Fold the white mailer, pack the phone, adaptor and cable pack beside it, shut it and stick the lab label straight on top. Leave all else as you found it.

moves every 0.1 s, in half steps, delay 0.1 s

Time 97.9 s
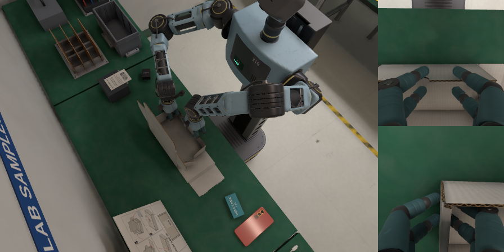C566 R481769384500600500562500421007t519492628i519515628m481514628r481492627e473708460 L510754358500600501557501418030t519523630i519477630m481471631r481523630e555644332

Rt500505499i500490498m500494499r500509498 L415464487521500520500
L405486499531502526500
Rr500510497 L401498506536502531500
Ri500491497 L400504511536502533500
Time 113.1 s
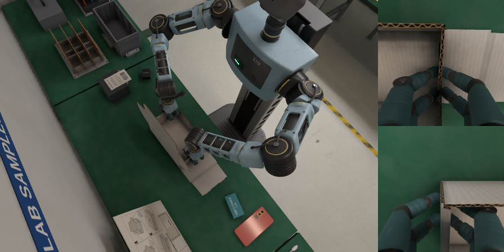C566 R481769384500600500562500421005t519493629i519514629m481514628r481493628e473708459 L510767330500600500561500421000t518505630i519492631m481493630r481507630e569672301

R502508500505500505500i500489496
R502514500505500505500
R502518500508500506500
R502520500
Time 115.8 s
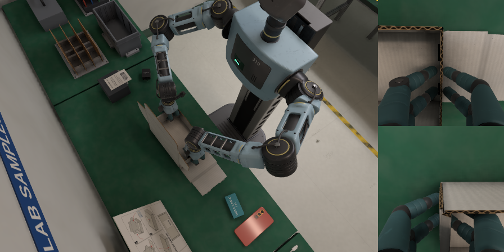C566 R481771384499600500561500421002t519494627i519513628m481512627r481494627e474709460 L511765330500600500561500421013t518514631i519484631m481486630r481514630e569671301

L497408503502500502500t501510500
L477406524509500512500
L453414546517500523500t500501500
L427444568525502527500m500499500
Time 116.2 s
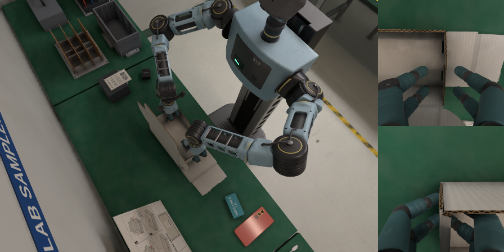C566 R481771384499600500561500421002t519494627i519512628m481512627r481494627e474709460 L509750332496600502561504421039t519528631i519472631m481473631r481528631e574665300

L412476580527502529500e466512514
L403500588529502528500
L400510591529502530500
L400516591529502530500
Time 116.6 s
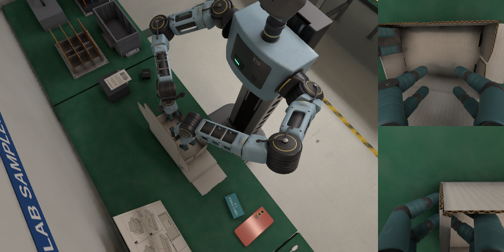C566 R481771384499600500561500421002t519494627i519513628m481512627r481494627e474709460 L494745345481597517558525423040t519528631i519472631m481472631r481528631e570666302

L399522589527502527500
L401536586519502520500
Ri500466477m500468479 L410548580511500514500
L437550557506500509500
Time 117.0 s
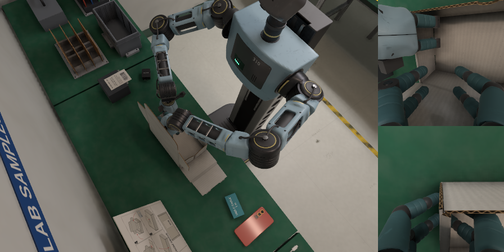C566 R481771384499600500561500421002t519494627i519513628m481512627r481494627e474709460 L477749360470590530553542426040t519528631i519472631m481472631r481528631e559674308

L466544532
L488536511
L498532500
L503528497
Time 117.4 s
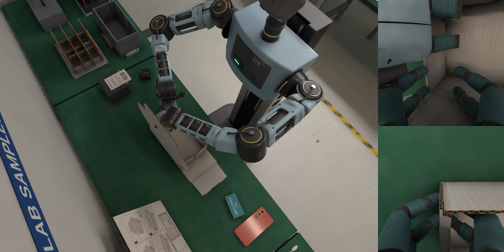C566 R481771384499600500562500421002t519494627i519512628m481512627r481494627e474709460 L471756365467589531552545427040t519528631i519472631m481472631r481528631e552680314

L505526497
L503528497
L503528497
L502526500i500505501
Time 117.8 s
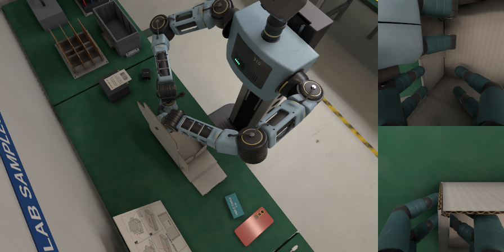C566 R481771384499600500561500421002t519494627i519512628m481512627r481494627e474709460 L471758365466588533551547428045t519528631i519467630m481470631r481528631e553681313

Li500507501
Li500509501m500505500
Li500511501m500506499
Li500512501m500507499
Li500513501
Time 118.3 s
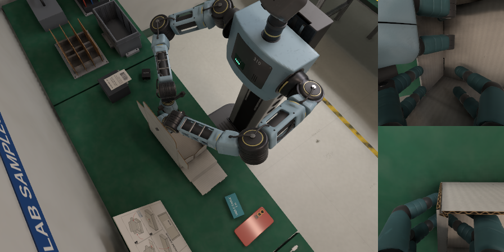C566 R481771384499600500561500421002t519494627i519512628m481512627r481494627e474709460 L472758364465587534551548428047t519528631i519465631m481468631r481528631e553682313

R500512500t500517490i500469480m500471481r500530479 Li500514501m500508499
R500516500t500516491i500471482m500472483r500528481 Li500515500
R500520500t500515492i500472483m500474484r500527482 Li500516500m500508499
R500522500t500514493i500473484m500475485r500526483 Li500516500m500508499
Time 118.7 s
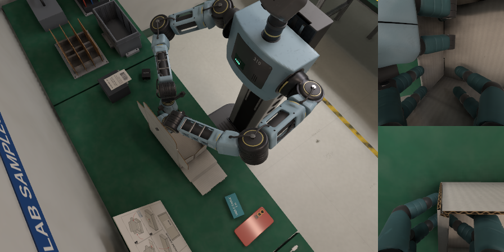C566 R481771384499600500561500421003t519494627i519512628m481512627r481494627e474709460 L472758364465587534551548429045t519528631i519467631m481469631r481528631e553682313

R500524500t500515492i500474486m500476487 Li500517500m500508499
Rm500477488r500525484 Li500517499m500508499
Ri500475486 Li500517499
Li500518499
